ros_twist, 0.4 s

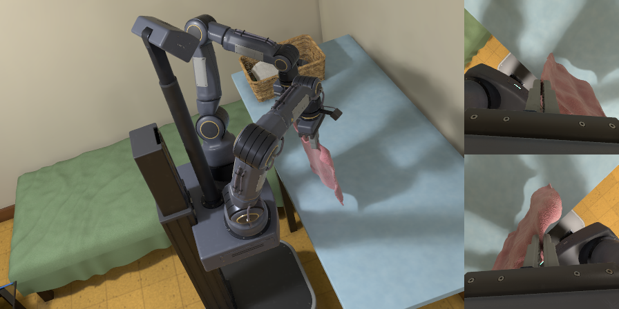R 340 -105 1096, 0 -2 -100, -67 -74 1, 5. L 339 79 1095, -1 2 -100, 66 -75 -2, 3. Base. Camera 14 -1203 2201, 4 73 -68, 94 -26 -22

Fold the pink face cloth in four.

right_twist: {linear: {x: 0.001, y: 0.004, z: 0.000}, angular: {x: -0.01, y: 0.00, z: 0.00}}
right_gripper: {position: 0.005}
left_twist: {linear: {x: 0.001, y: 0.004, z: -0.001}, angular: {x: 0.00, y: 0.00, z: 0.00}}
left_gripper: {position: 0.004}
cmd_vel: {linear: {x: -0.001, y: 0.225}, angular: {z: 0.003}}
